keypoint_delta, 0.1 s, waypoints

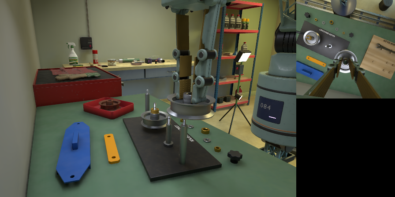R 90 95 402, 0 100 -2, 56 -1 -83, 31. Camera 314, 0 28 96, 100 0 0

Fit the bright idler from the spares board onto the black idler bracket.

R478504599517499478483500529
